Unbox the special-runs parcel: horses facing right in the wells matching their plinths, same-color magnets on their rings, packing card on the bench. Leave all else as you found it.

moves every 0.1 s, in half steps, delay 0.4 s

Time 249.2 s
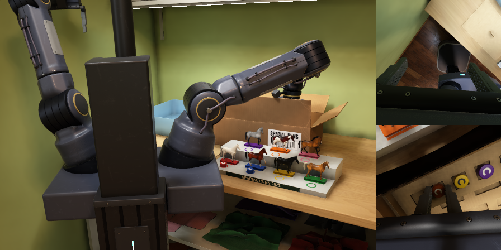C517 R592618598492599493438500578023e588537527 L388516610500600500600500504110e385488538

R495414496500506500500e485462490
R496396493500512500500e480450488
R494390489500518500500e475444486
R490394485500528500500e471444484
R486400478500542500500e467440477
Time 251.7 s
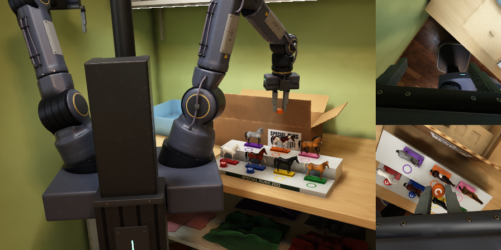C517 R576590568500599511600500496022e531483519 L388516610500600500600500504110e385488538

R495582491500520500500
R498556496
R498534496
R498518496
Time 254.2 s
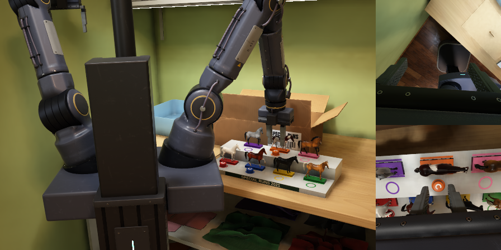C517 R572613560506599508585500448033e552492515 L388516610500600500600500504110e385488538

R508434537501422502500
R509450534500422500500
R509458534500422500500
R509464534497422499500
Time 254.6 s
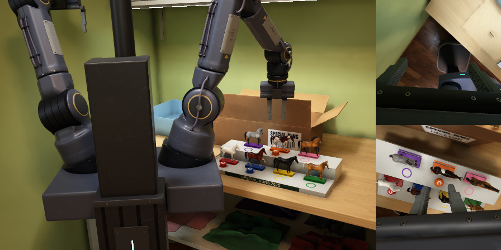C517 R573592566501600509599500486033e531483518 L388516610500600500600500504110e385488538

R510470536497424499500
R509474534500424500500
R509478534500424500500e558524494
R508482532499424498500e563530496
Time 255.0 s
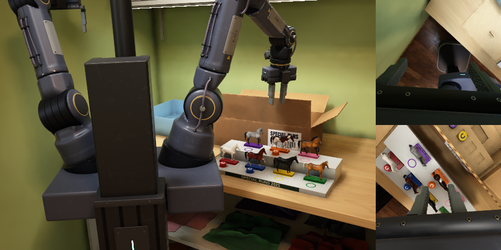C517 R575581574496600508590500543033e533484517 L388516610500600500600500504110e385488538

R511484533501422497500e565534500
R509488534502424499500
R509492534500424500500
R509498534499424498500
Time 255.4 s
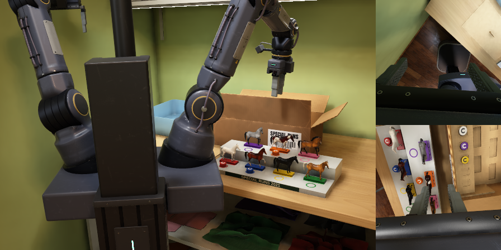C517 R577576582493600503553501585033e544488516 L388516610500600500600500504110e385488538

R509504534501424497500
R509514534502424499500
R510524536502424499500
R510544536501424497500
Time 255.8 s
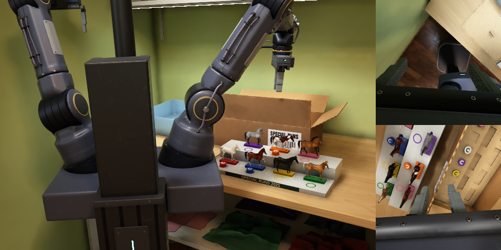C517 R579574590492600499499501600033e558496517 L388516610500600500600500504110e385488538

R510564531501426497500e549560533
R507586526502440499500
R506598520502456499500
R501598511502472499500
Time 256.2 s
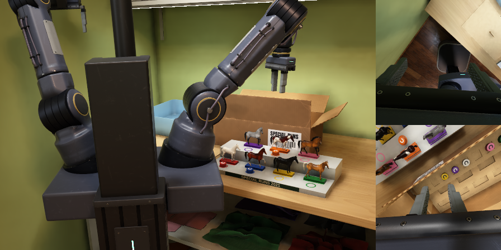C517 R582580599495600496439501579033e570508525 L388516610500600500600500504110e385488538

R499582503502488499500
R499548498
R499516498
R499498498500500500500
